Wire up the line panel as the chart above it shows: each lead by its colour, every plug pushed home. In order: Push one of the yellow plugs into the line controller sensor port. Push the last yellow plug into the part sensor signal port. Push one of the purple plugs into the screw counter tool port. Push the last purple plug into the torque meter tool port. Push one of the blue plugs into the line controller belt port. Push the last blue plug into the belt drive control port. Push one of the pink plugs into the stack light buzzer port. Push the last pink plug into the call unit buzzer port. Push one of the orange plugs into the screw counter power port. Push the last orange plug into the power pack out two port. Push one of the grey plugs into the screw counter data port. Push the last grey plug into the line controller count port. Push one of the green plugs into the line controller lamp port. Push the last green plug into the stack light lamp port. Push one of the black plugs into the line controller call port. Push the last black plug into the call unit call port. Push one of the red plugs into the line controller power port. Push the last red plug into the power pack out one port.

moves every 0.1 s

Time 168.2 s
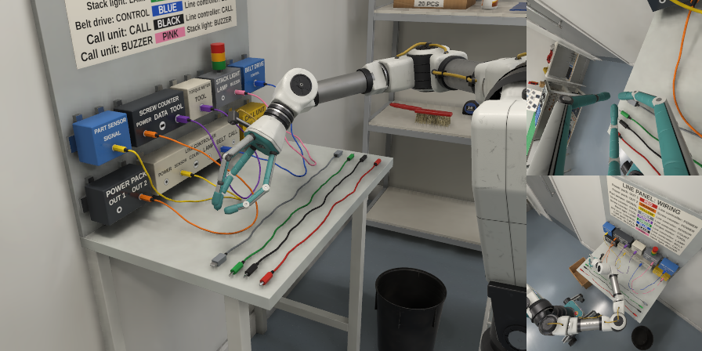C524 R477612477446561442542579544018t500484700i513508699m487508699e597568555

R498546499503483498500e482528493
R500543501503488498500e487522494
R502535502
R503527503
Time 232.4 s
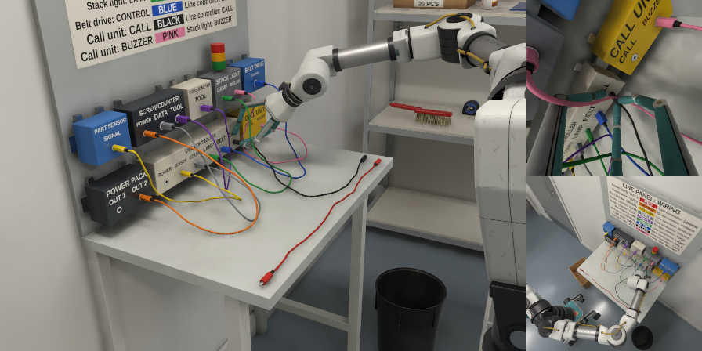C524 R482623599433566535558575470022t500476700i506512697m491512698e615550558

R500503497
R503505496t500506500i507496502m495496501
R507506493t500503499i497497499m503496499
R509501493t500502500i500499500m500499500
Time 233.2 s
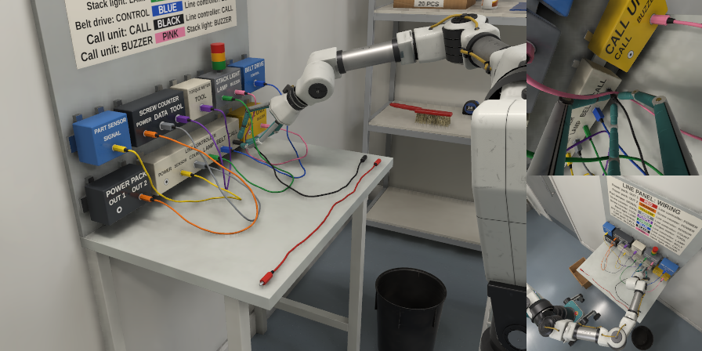C524 R485623598432564536557577470018t500484700i513507699m487507700e619550558

R523478484
R533480477
R543484472
R550488466500501500500e554502489
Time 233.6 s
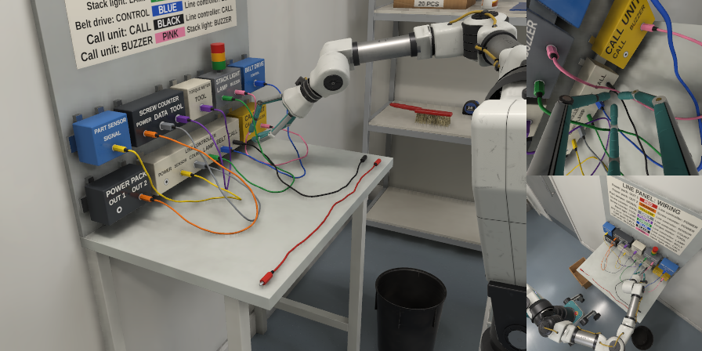C524 R495617592432564536557577470018t500484700i513507699m486508699e631550557

R555490463500503500500
R557490460499505500500
R558489460499508499500
R553481465500512500500
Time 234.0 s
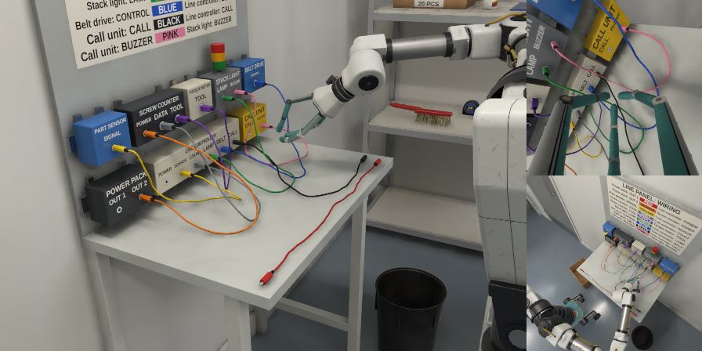C524 R514614581434564539555577467018t500484700i513507699m486508699e650552552

R548473470500517499500
R536465480500521500500
R526460490500524499500
R522463498500525499500
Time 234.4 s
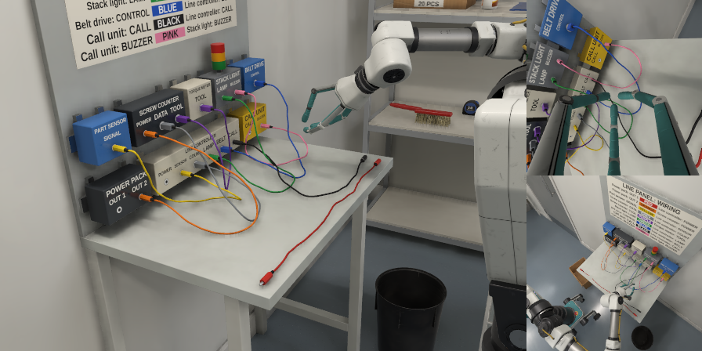C524 R528606575442564550548577458019t500484700i513507699m486508699e658553549

R521467503500526499500
R525475506500526499500
R529481508500526500500
R533488510500526500500
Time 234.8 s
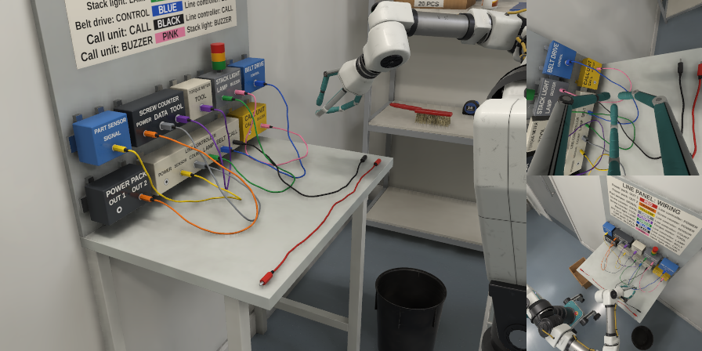C524 R538595578461564566532577444019t500484700i513507699m486508699e653549551

R536493511500525500500
R537498511500525499500
R536503511500525499500
R533509511500526499500
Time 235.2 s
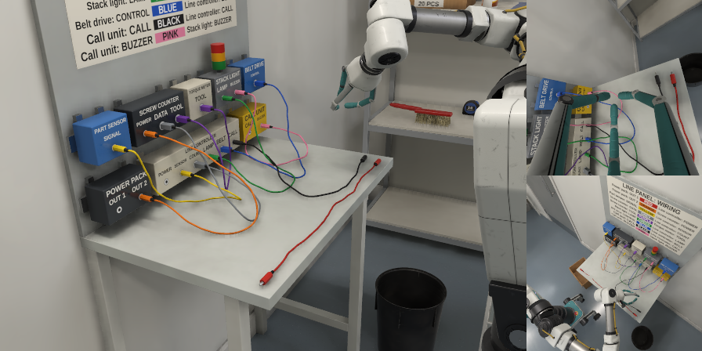C524 R552594583482565574515576437019t500484700i513507699m486508699e651548552

R529514510500526500500
R524521509500526500500
R519529507500525499500
R514537505501525499500
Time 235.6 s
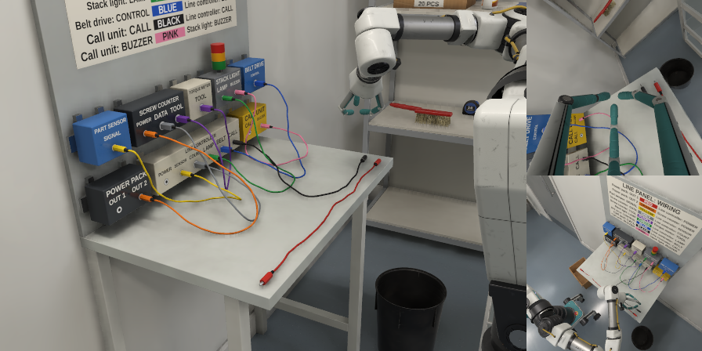C524 R562601587504565576496576435019t500484700i513507699m486508699e645548554

R510543504501525499500e464494511
R507549502501523500500e459497509
R504551502501521500500
R502550499500517500500
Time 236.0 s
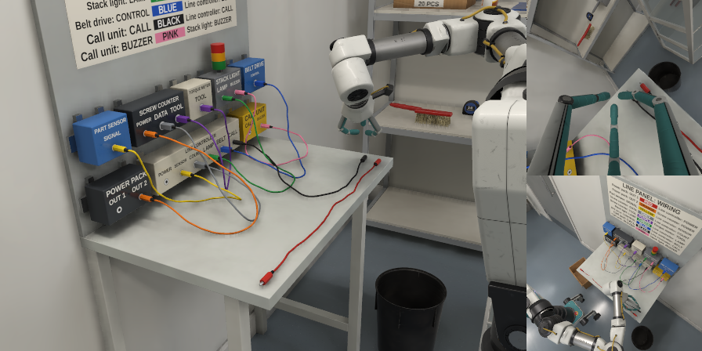C524 R566617589525564573479577439019t500484700i513507699m486508699e632548557

R500546497500512500500
R498537495
R498528494500503500500
R498516495
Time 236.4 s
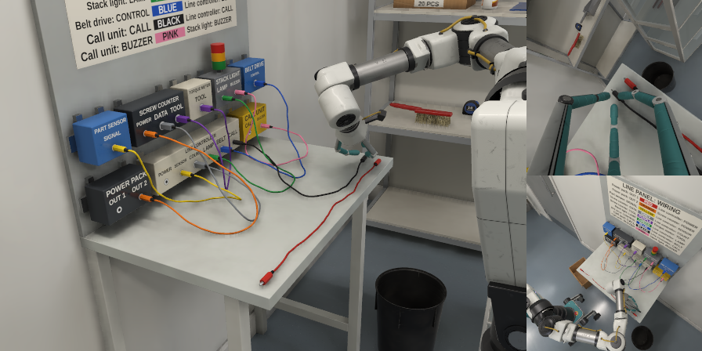C524 R566631588533564570473577442019t500484700i513507699m486508699e623552558

hold
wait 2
R500499499
hold
hold
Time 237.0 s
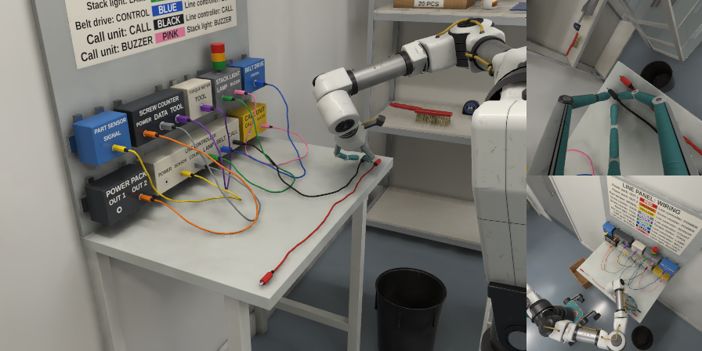C524 R566633587533564569473577442019t500484700i513507699m486508699e622553558

R502499504
R503500509
R504504510
R503510508
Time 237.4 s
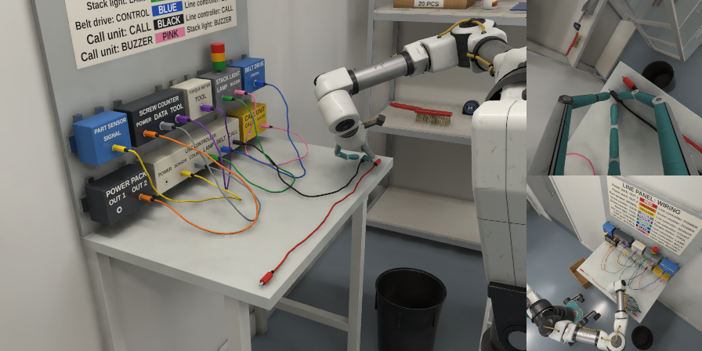C524 R567634590533564569473577442019t500484700i513507699m486508699e623554558

R502512504
R501511502
R500507500
Re499499500
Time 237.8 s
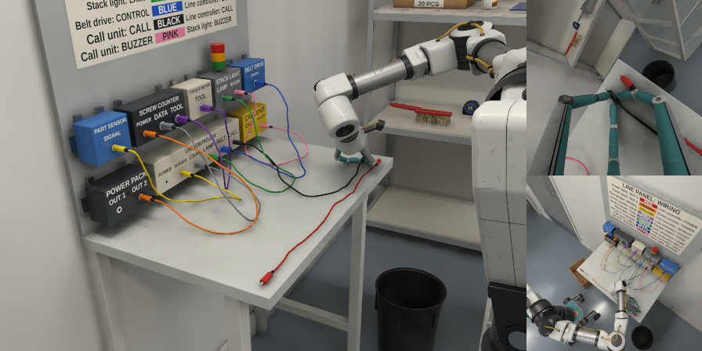C524 R567638591533564569472577442017t500484700i514505699m487505699e623555558

Ri500502501
Ri500504501m500504501
hold
Ri500505502m500505502
Rt500491500i481493493m519493493
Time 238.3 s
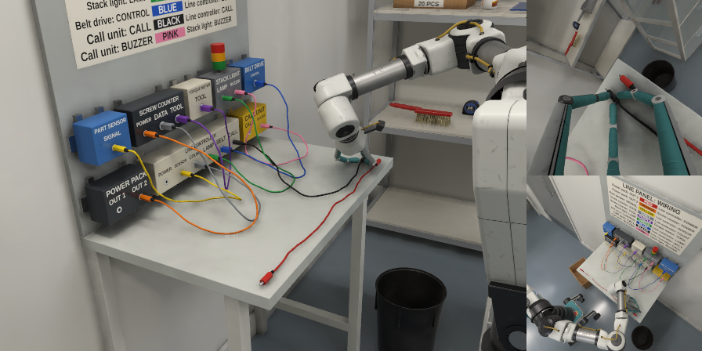C524 R567638591533564569472577442017t500484700i514505699m487505699e622554558

hold
Ri486495494m513495494
Ri488500496m511500496
hold
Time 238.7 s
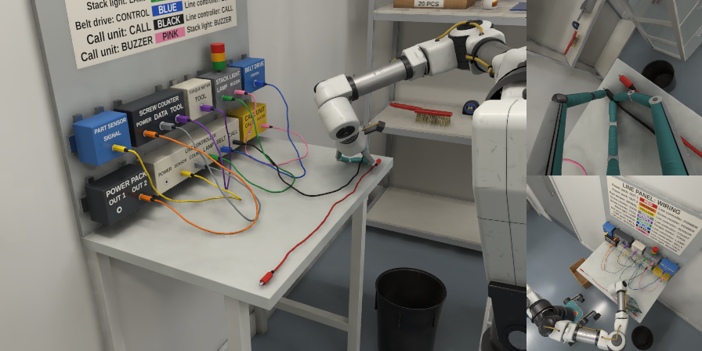C524 R567639591533564569473577442014t500475700i507501697m493501696e623554558

hold
hold
hold
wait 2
R500492499
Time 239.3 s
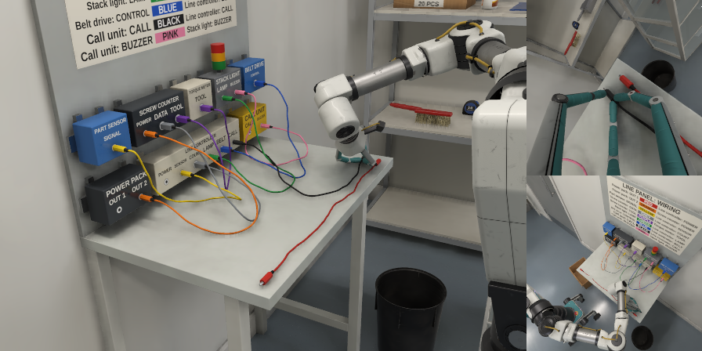C524 R567638591533564569473577442014t500475700i507502697m493502697e623554558

R499485498
R495476498500498500500
R489471497500496500500
R479467495500491500500
